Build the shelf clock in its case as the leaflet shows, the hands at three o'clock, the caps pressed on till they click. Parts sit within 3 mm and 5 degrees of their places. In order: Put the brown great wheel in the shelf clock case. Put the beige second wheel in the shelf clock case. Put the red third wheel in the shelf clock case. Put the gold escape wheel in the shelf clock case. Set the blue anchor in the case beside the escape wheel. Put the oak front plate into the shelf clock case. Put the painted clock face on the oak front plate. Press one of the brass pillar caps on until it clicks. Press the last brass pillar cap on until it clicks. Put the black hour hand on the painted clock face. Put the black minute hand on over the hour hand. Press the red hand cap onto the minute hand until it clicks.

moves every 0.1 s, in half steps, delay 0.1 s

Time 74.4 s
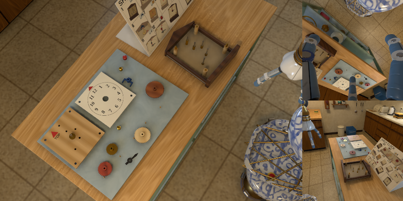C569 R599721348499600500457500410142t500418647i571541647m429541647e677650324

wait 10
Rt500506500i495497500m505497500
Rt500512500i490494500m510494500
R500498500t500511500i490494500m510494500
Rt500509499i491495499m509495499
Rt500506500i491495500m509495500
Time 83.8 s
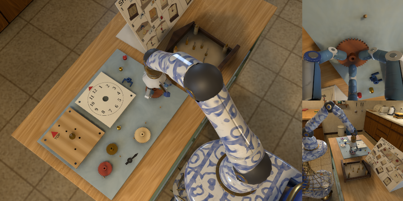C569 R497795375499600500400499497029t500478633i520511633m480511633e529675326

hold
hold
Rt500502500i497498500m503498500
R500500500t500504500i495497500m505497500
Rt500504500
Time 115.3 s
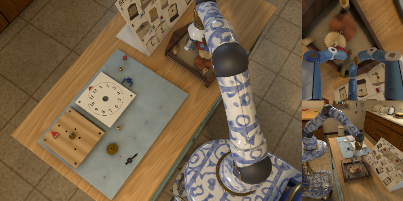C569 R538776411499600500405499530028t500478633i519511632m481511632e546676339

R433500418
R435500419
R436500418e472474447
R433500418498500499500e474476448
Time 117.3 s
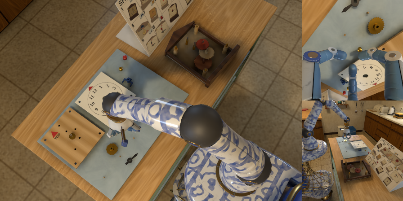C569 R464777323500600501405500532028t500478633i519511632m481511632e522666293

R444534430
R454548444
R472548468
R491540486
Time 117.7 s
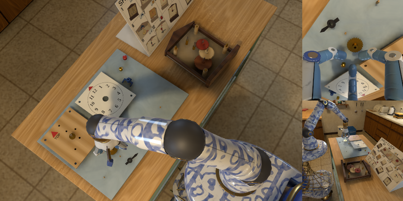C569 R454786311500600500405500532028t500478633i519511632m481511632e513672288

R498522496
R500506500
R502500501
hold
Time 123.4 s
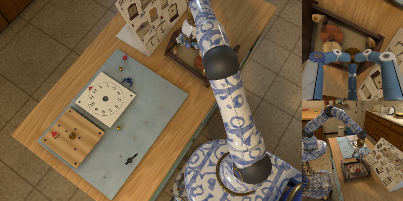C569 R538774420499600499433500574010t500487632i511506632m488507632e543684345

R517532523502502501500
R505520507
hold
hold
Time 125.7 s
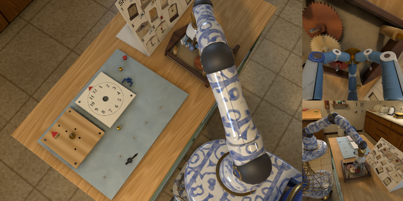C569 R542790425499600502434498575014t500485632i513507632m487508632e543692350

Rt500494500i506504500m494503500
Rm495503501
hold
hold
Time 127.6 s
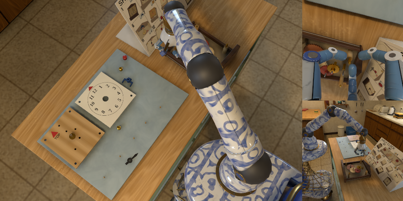C569 R510776408500600501443499582028t500478632i519511633m481511633e528682334

R409500450500508500500
R409500450500510500500
R410504451499510502500
R410512451499510502500
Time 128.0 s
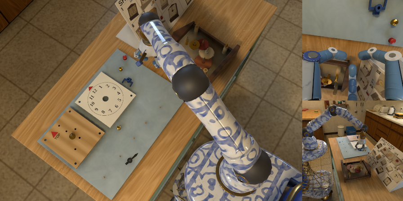C569 R489776397500600501449499586028t500478632i519511633m481511633e519683326

R413522454500512500500
R426542460500508500500
R444556467
R468554482
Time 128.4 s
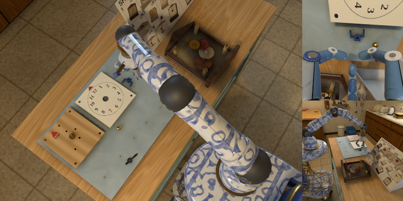C569 R472783388500600501455500589028t500478632i519511633m481511633e511690323

R488542492
R498522499
R500508500
hold
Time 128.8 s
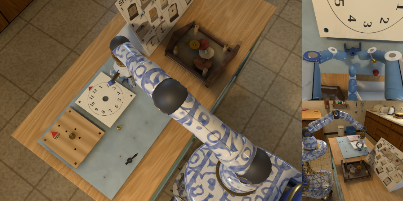C569 R469791386500600501455499589028t500478632i519511633m481511633e509693324

hold
R502512501
R500526500
R500530500
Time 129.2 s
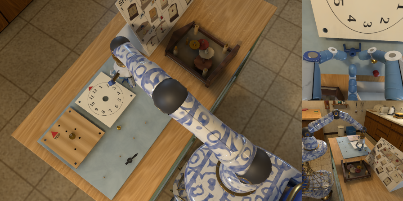C569 R469793386500600501454499589028t500478632i519511633m481511633e509695324

R500526500502502501500
R500516500
R500504500500500500500
hold
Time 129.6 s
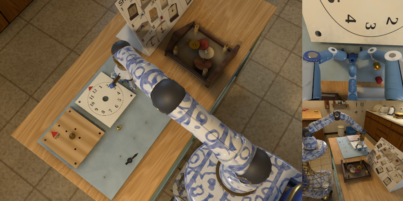C569 R469797386499600501455499589028t500478632i519511633m481511633e508696325

hold
Rt500503501i497499500m503499500
Rt500505501i495497500m504498500
Rm504497500
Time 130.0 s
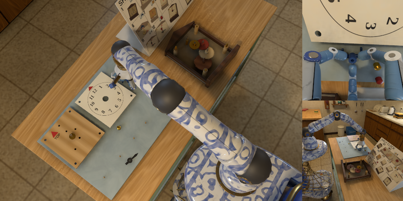C569 R469797386499600501455499589023t500481633i517510633m483510633e508696325

Rt500504500i495497500m504497500
Rt500504500i495497500m504497500
Rt500504500i495497500m505498500
Rt500500499i499500500m505498500
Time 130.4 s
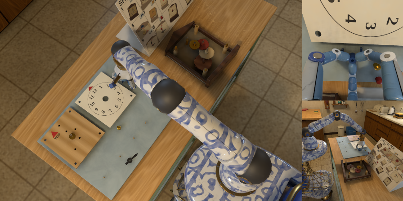C569 R469797386499600501455499589013t500485633i512507634m487507633e508696325

Rt500501499i497499498m502499499
Rt500504497i494496495m505497496
Rt500506497i492495494m506497495
Rt500505497
hold
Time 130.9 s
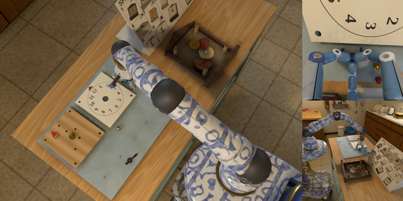C569 R469797386499600501455499589011t500486632i511506633m489506632e508696325

hold
R500490500
R500478500
R500460500
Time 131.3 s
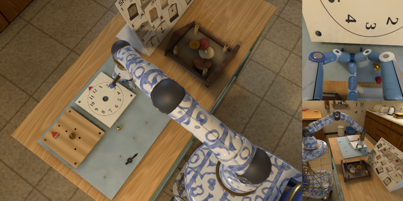C569 R469796386499600501455499589011t500486632i511506633m489506632e509695325

R502444501
R512428508
R525424517500498500500
R531440522500492500500
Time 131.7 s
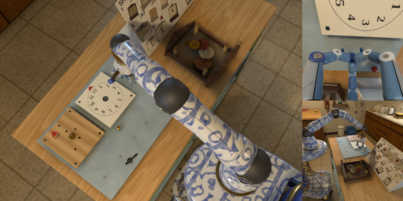C569 R470783387499600502455498589011t500486632i511506633m489506632e513688323

R534462525498484499500m505497496e517486504
R536476526498474499500
R539484528501468498500
R543488530501464498500t500505497i492495494m507496495
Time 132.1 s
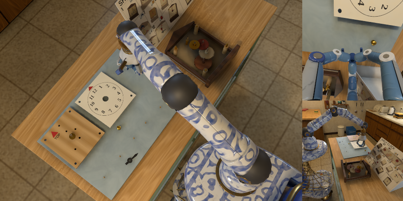C569 R478775393499600501442499581011t500486632i511506633m489506632e517685325

R546490532500464500500i491494494m508496495
R551494536500464500500t500506496m508496494
R555498540501466498500
R555498540501466498500
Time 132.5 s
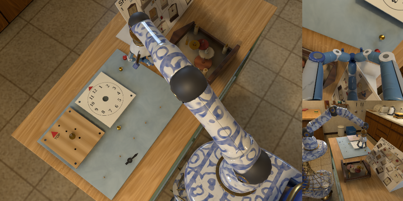C569 R489773400500600502422499563010t500486632i511506633m489506632e523683331

R558498540500464497500i491494493
R560498541498464499500
R560500541500464500500
R558500540500464500500
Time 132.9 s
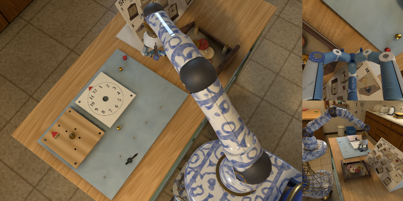C569 R502773409500600501408500539010t500486632i511506633m489506632e530683337

R558498540501466498500
R558500543501466498500
R560500541501464498500
R558500540500464500500
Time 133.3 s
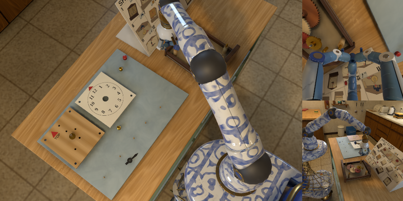C569 R515773418501600502401501513010t500486632i511506633m489506632e537685343

R555500537500466500500
R549504535501466498500
R543508532501466498500
R539512528500472500500
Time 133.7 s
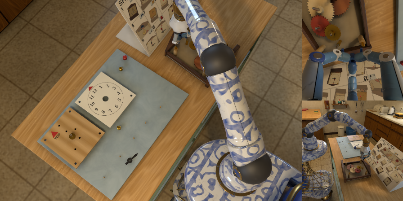C569 R527774426501600502401501486010t500486632i511506633m489506632e544689349

R537518524500478500500
R527526518
R516530512t500505497i493494494m507497495
R506520505t500504498i494495496m505498497
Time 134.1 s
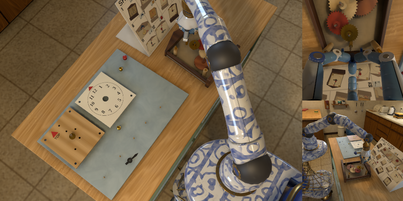C569 R534779430501600502404501473010t500486632i511506633m489506632e548693353

hold
R500500500
Ri494495495m505497497
hold
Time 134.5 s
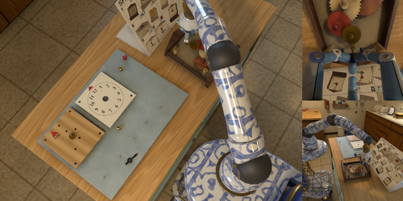C569 R535781431501600502404502473011t500486633i511506633m489506632e548693353

R500506500498500499500
R500514500495500496500
R500518500
R500516500
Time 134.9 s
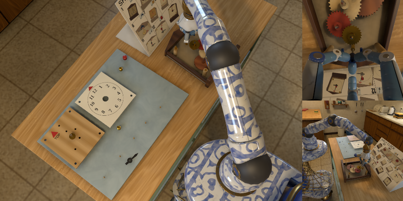C569 R535783431503600500404503473011t500486633i511506633m489506632e547696354

R500520497
R501528498
R500526500t500505497i493495495m506497496
R501518498t500506496i492494494m507496495
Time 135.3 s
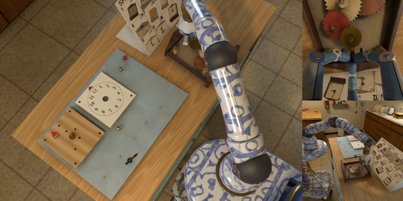C569 R534788431503600500404503473011t500486633i511506632m488506632e547698355

R501510498i491494494m508496495
hold
hold
hold
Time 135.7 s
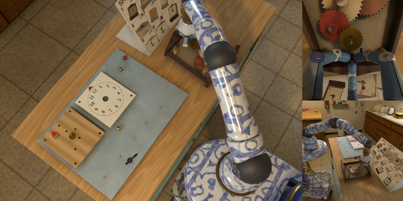C569 R534790431503600500404503473010t500486632i511506633m488506632e546699356

Rt500503498i496497497m504498497
Rt500500501i499500500m501500500
Rt500499500i501500500m499500500
Rt500498500i502500500m499501500
Rt500498499i502500499m498501499
